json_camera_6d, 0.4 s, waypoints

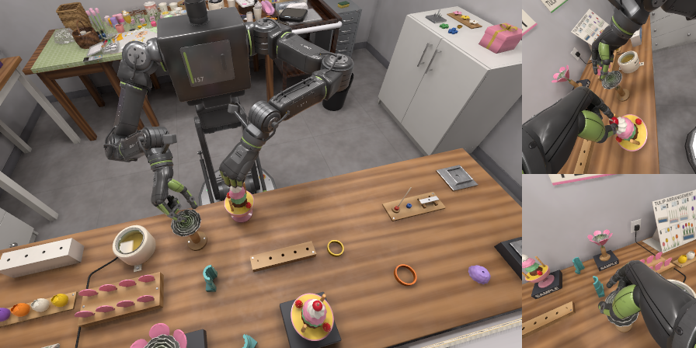R -203 104 718, 66 67 34, -46 72 -53, 18, tips 15 24 125, 15 71 126, 6 43 74, -10 40 66, -21 39 60. L -81 17 778, -3 56 83, 70 -58 42, 3, tips 15 -33 125, 16 -59 126, 7 -43 73, -10 -40 65, -22 -39 59. Base. Camera 820, -6 -62 -79
{"right": {"position": [-0.203, 0.104, 0.718], "rotation": [0.595, -0.197, -0.779, -0.456, 0.716, -0.529], "gripper": 0.018, "thumb": [0.015, 0.024, 0.125], "index": [0.015, 0.071, 0.126], "middle": [0.006, 0.043, 0.074], "ring": [-0.010, 0.040, 0.066], "little": [-0.021, 0.039, 0.060]}, "left": {"position": [-0.081, 0.017, 0.778], "rotation": [-0.716, -0.592, 0.372, 0.698, -0.582, 0.418], "gripper": 0.003, "thumb": [0.015, -0.033, 0.125], "index": [0.016, -0.059, 0.126], "middle": [0.007, -0.043, 0.073], "ring": [-0.010, -0.040, 0.065], "little": [-0.022, -0.039, 0.059]}, "base": [0.000, 0.000, 0.000]}

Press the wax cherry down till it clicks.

{"right": {"position": [-0.203, 0.104, 0.718], "rotation": [0.596, -0.196, -0.779, -0.456, 0.716, -0.529], "gripper": 0.018, "thumb": [0.015, 0.024, 0.125], "index": [0.015, 0.070, 0.126], "middle": [0.006, 0.043, 0.074], "ring": [-0.010, 0.040, 0.066], "little": [-0.022, 0.039, 0.059]}, "left": {"position": [-0.079, 0.024, 0.789], "rotation": [-0.716, -0.592, 0.371, 0.698, -0.585, 0.413], "gripper": 0.000, "thumb": [0.015, -0.041, 0.122], "index": [0.017, -0.050, 0.123], "middle": [0.007, -0.043, 0.071], "ring": [-0.010, -0.041, 0.063], "little": [-0.021, -0.039, 0.058]}, "base": [0.000, 0.000, 0.000]}
